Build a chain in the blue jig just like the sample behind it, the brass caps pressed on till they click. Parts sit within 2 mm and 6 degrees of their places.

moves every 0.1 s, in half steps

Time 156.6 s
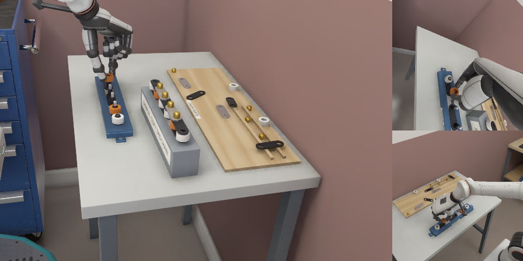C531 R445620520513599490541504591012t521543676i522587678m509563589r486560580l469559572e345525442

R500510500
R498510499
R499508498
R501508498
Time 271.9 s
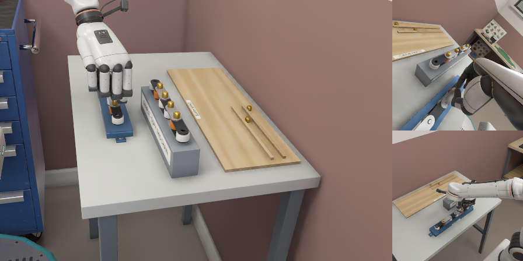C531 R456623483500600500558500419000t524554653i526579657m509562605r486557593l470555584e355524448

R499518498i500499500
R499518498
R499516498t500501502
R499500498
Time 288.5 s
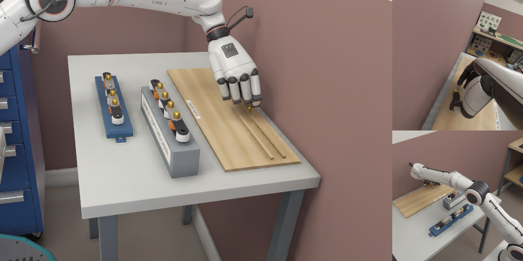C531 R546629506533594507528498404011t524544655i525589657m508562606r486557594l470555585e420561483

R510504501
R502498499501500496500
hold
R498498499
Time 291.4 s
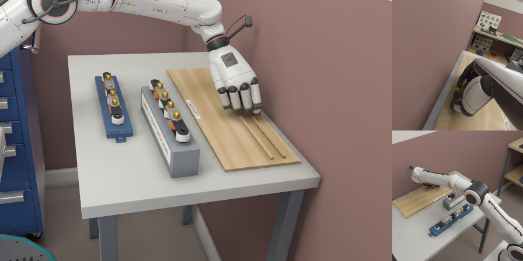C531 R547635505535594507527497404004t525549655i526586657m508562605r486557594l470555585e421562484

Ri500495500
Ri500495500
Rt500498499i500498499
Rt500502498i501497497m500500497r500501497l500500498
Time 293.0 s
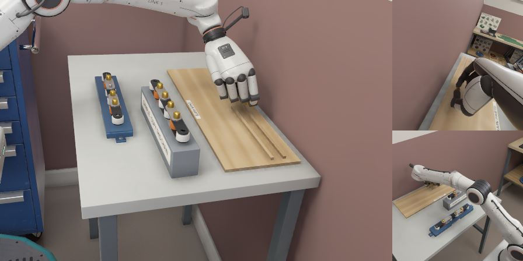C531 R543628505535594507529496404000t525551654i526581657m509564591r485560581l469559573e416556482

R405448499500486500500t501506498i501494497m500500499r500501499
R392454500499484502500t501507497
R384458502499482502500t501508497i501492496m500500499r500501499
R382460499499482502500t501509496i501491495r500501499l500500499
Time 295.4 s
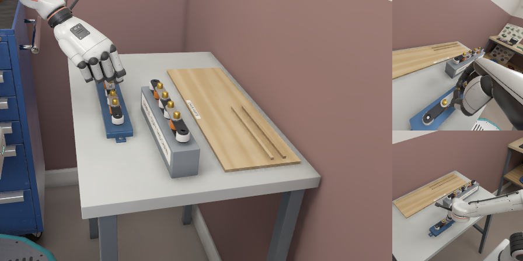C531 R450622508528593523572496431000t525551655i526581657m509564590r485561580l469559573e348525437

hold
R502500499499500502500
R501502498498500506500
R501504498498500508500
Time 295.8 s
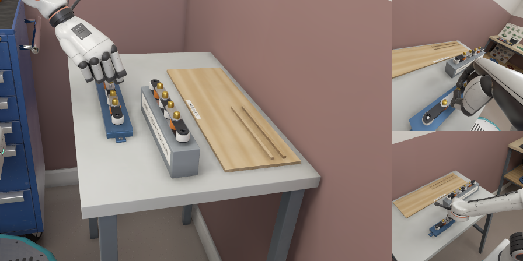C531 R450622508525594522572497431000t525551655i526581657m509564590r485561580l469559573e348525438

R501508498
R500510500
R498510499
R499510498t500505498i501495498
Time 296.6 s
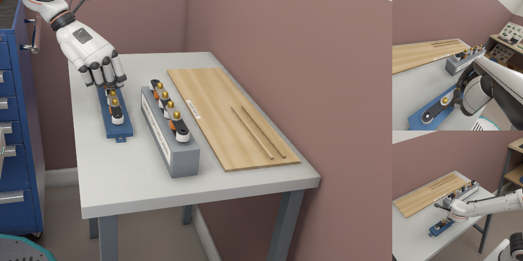C531 R450625508524595522572498431000t525551654i526581657m509564590r485561580l469559573e349525439

Rt501506498i501494497m500500499
Rt500507497i501493497
Rt500508497r500500499l501500500
Rt501509496i502491496
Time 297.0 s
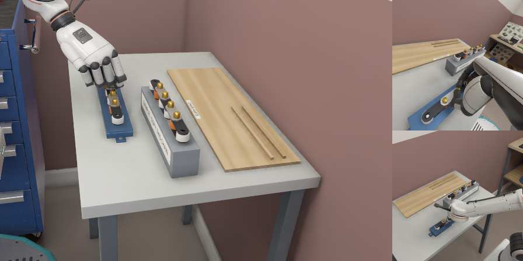C531 R450625508524595522572498431000t525551654i526581657m509564589r485561580l469559573e349525439

Rt501510496
R501500498
Rt501509496i501491495
hold
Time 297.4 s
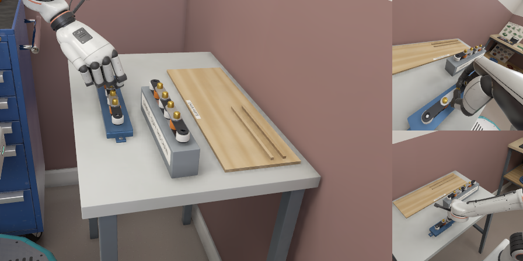C531 R450625508524595522572498431000t525551655i526581657m509564589r485561580l469559572e349525439

hold
R501500498
hold
hold
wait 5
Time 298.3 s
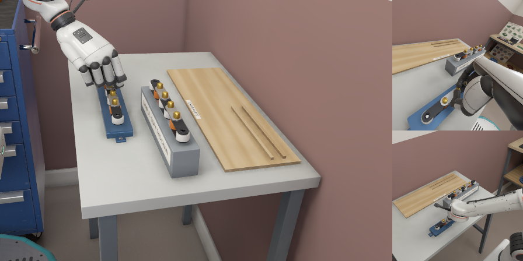C531 R450625508524595522572498431000t525551655i526581657m509564589r485561580l469559572e349525439

Rt501508497i502492496r501500499l499500500
Rt500503499i500497499r501500500
Rt500499500i500501500
hold
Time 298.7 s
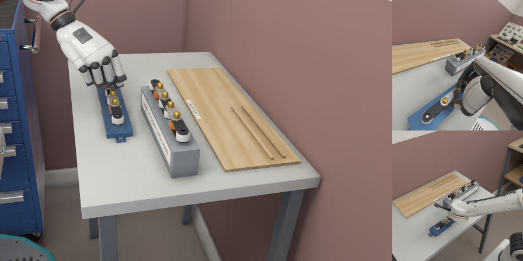C531 R450625508524595522572498431001t525550655i526581657m509564589r486561580l468559572e349525439

Rt500498500i500502500
Rt500497500i500503500r499500500l501500500
Rt500496500i499503500
Rt500498500i499503500m500499503r499499502l501500502
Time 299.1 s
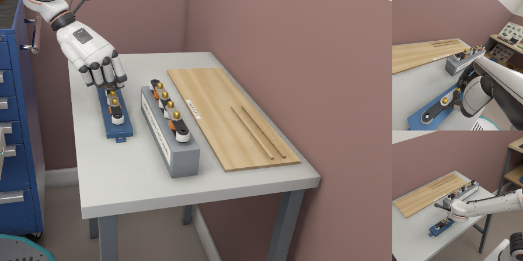C531 R450625508524595522572498431007t525547655i525585657m509564589r486561580l468559572e349525439

Rm500499508l502496504
Rt500501500m500499508r500497508l501498504
Rm500500509r500498505l501498507
R500494500499500502500m500500503l501499506
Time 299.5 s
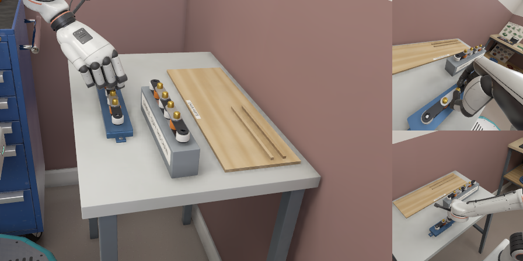C531 R450625508524595522572498431006t525547655i525586657m509562600r485558587l469556580e349525439

R499490502497500503500t499500500m500500503r500500503l501500504
R500488500494500507500m499500503l501500503
R502490501491500510500r500500503
R502490501486500515500m500500503r500500503l501500502
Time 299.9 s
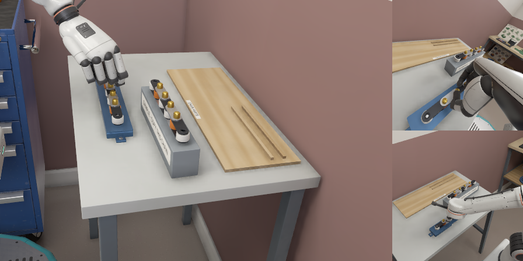C531 R450623508518597517572499431006t524547655i525587657m509562603r486558590l470556583e350525441

R502490501483500518500m500500503r500500503
R502490501479500523500i500499499l500500501
R504492501477500525500r500499502
R504496501483500518500
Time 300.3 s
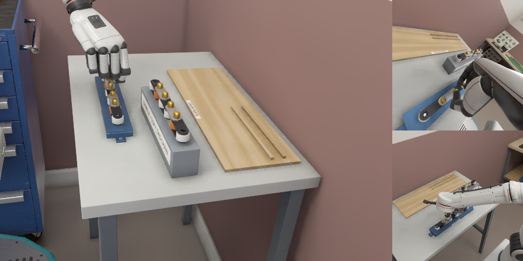C531 R449621507504600503572500431006t524547655i525586657m509562605r486558593l469556585e357524450

hold
R499500498
hold
Rt500501500i500498500
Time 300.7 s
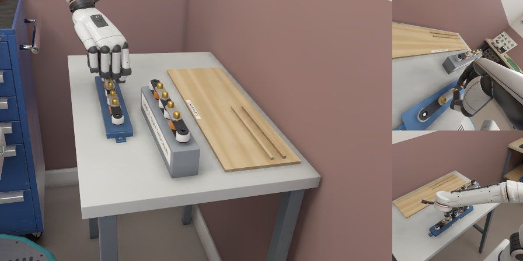C531 R449621507500600500572500431006t524547655i525586657m509562605r486557594l469556585e359524452

Rt500505500i500495500
hold
R499502498t500504500i501495500
Rt500503500i501495500
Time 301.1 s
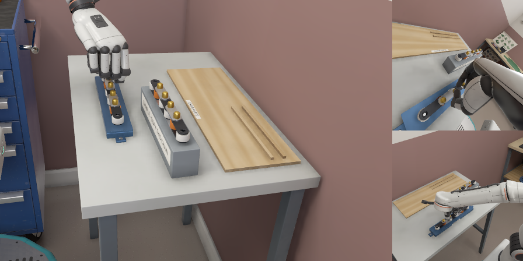C531 R449622507500600500572500431000t524552655i526581657m509562605r486557594l469556585e359524452

R501508498t500503500i501495500
R501514498t500503500i500495500
R499516498t500504500i500495500
R499516498t500500499i500498499
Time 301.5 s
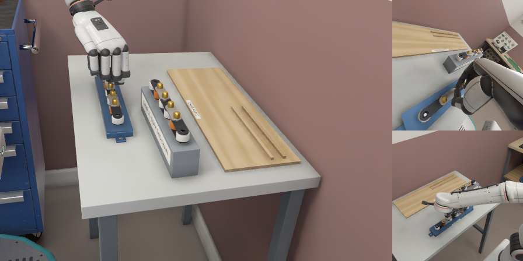C531 R449623507501600500572500431000t524554655i526578657m509562605r486557594l469556585e359524452

R498518499t501503498i501496497m500500498r500501498l501500498
Rm500500496r500501496l501500497
R496502499m500500496l501500496
R498484499m500500496r500500497l500501497
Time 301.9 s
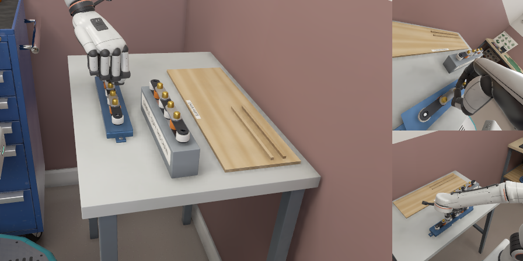C531 R449623507501600500572500431000t524554654i527578656m509562601r486558590l470556582e359524452

R499480498
Ri500498500m500500498r500501498l500500499
Rt500502499i500497499m500500498r500501498l501500498
Rt500503499m500500498r500501497
Rt501504499i501496499m500500498l500501498
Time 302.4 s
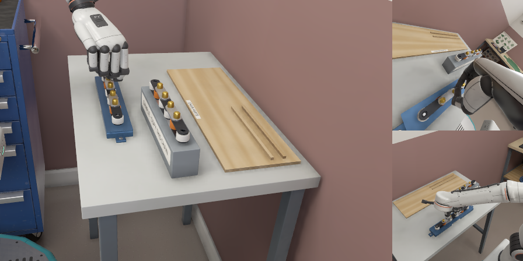C531 R449621507500600500572500431000t524557653i527574655m509562597r486558586l470557578e359524451

Rt501505498i501496498m500500497r500501498l500501498
R500496494500496500500t500502499i500498499m500500499l500500499
R499492487500488500500t500493501i499508500m500500503r500500503l501500502
R500484477500476500500t499484502i498515500m500500503r500497505l501498504
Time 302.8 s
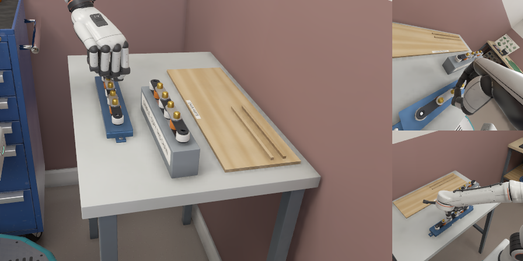C531 R449620506500600500577500436000t524553654i526578655m509562598r486559587l470557579e357524450

R502476463500460500500t499482501i498515500m500500503r500498505l501498505
R503468451502448501500i498514501m500500503r500498504l501498504
R501464444502440501500t500495500m500500503r500500503l500500503
R500464446502442499500m499500506r500500503
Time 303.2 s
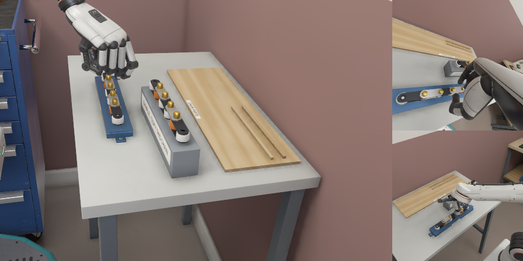C531 R449614496499600500596501471020t524538655i524595656m509562601r486556592l470555584e343526436

R500468452501448498500
R501470457501452498500m500500503r500501501l500500501
R501472459500456500500
R503476466501464498500
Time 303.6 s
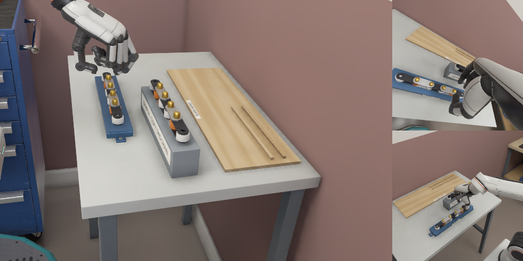C531 R450607487499600500600501506020t524538655i524596656m509562605r486557594l469555585e327531433

R504486478501478498500
R500494492
hold
hold
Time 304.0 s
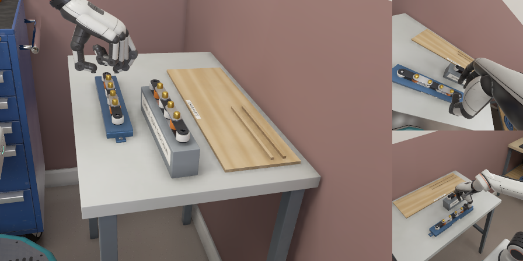C531 R450606485500600500599500513020t524538655i524596656m509562605r486557594l469555585e324532434

hold
hold
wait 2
R507494489500496500500
R516486477500492500500
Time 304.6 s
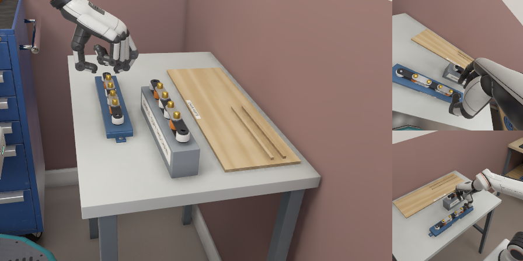C531 R451605484500600500599500514020t524538655i524596656m509562605r486557594l469555585e324532435

R523478469502490501500
R526474464502488501500
R529474460500488500500
R529474462501488498500
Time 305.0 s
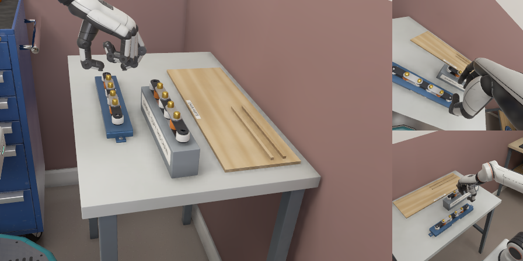C531 R457600476500600500597500523020t524538655i524596656m509562605r486557594l469555585e325530442

R520480470500490500500
R512486480500494500500
R506494491
hold
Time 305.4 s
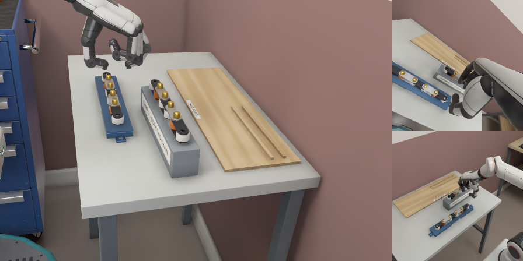C531 R459598473500600501596500527020t524538655i524596656m509562605r486557594l469555585e327529445

R501500498
hold
hold
hold
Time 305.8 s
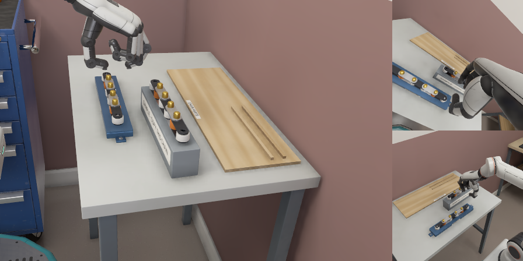C531 R459598473500600501596500527020t524538655i524596656m509562605r486557594l469555585e327529445

hold
hold
hold
hold
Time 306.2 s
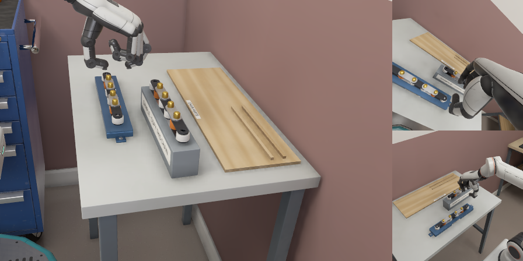C531 R459598473500600501596500527020t524538655i524596656m509562605r486557594l469555585e327529445

done
